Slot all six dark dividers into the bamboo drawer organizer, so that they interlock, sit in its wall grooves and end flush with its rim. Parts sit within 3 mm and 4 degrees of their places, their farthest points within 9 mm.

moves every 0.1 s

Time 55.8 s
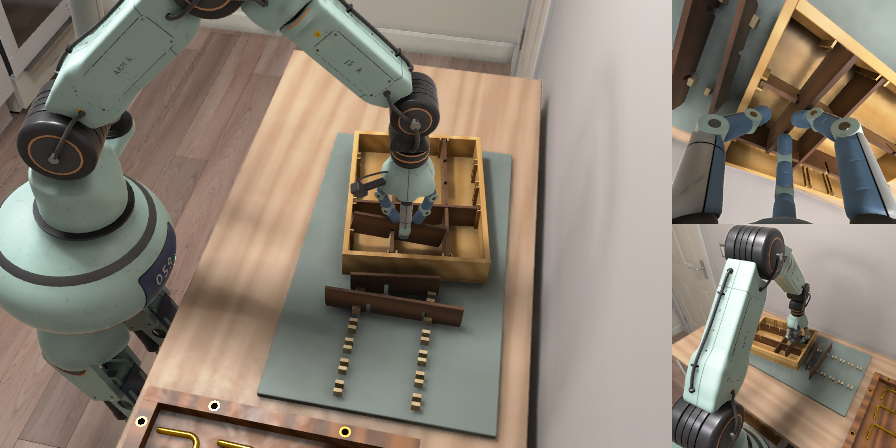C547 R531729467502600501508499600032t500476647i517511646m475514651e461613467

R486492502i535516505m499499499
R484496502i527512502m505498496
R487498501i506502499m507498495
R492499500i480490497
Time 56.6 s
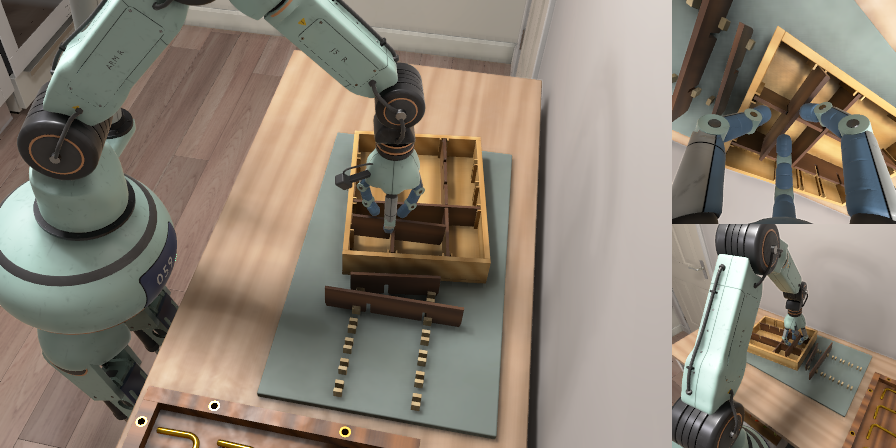C547 R524726467500600500508500600034t500476647i523513647m479512647e457609467

hold
hold
R499502500
hold
hold
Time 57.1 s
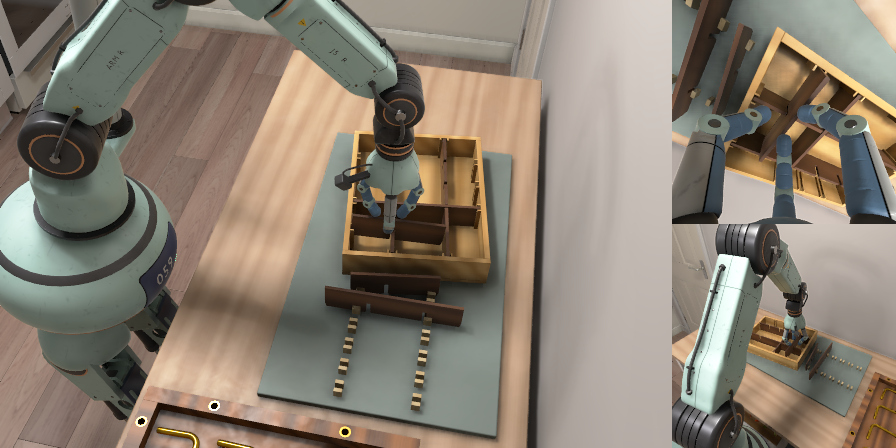C547 R524727467500600500508500600033t500476647i522513647m479512647e457609467

R500500500
hold
R499502501
R498504502
R497506502
R498508501
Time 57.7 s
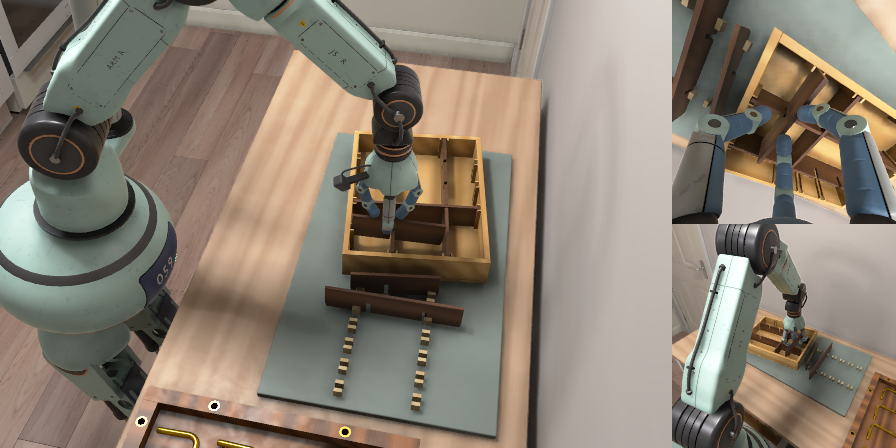C547 R524728468500600500508500600033t500476647i522513647m479512647e457609467

R499509500
R499509500
R499506500
R500503500
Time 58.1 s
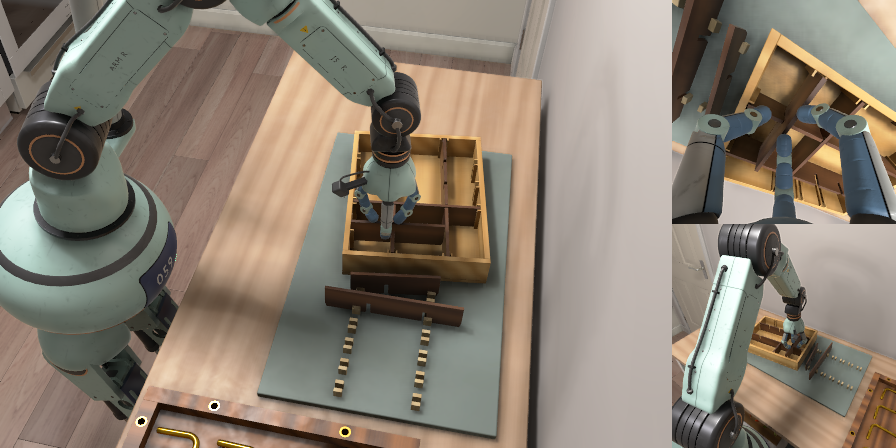C547 R523731468500600500508500600032t500476647i521512647m480512647e459610467

hold
Rm499500500
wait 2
R500504500
R500508500
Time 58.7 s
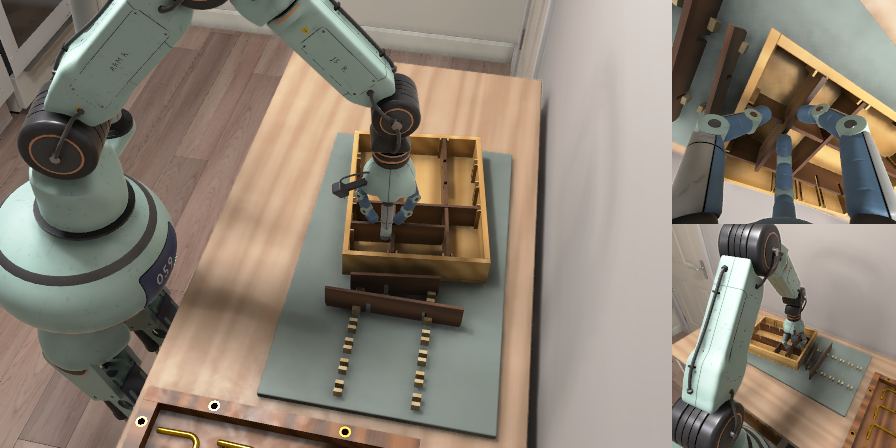C547 R523732468500600500508500600032t500476647i521512647m480512646e459610467

R500511500m498500501
R500512500
R500511500
R499510500m500501500
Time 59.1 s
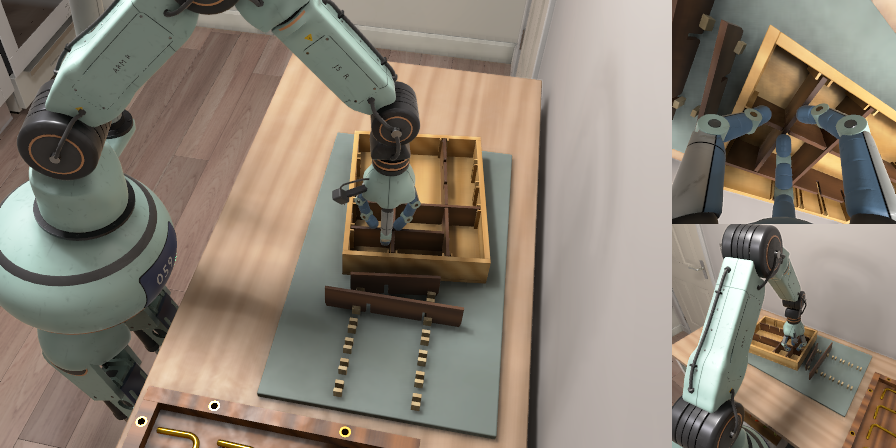C547 R523735468501600500508500600032t500476647i521512646m479511646e461612467

R499511499m499501501
hold
hold
R500502499t500496500i504503502m497504502
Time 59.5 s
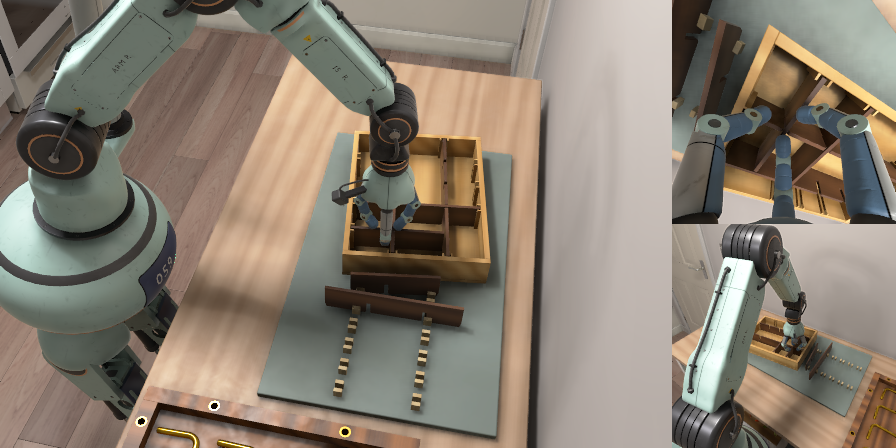C547 R523735468501600501508499600032t500476647i521512645m479511645e461612467

R499494496i505503502m496504502
R496486483i506503502m496504502
R493481467500499500500i502501501m498501501
R490490457i500500499m500499500
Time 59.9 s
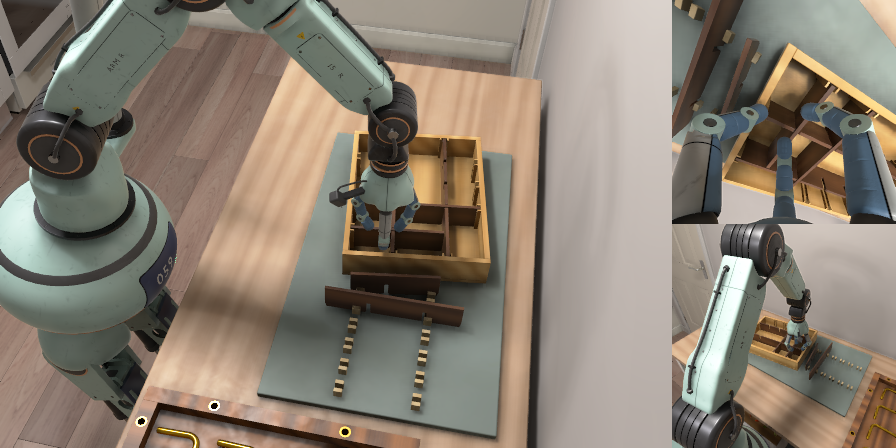C547 R522730461501600500508500600041t500472647i525515647m475515648e457609464

R490503456500499500500i499499499m501499499
R494511470
R497514486499499500500
R499510496
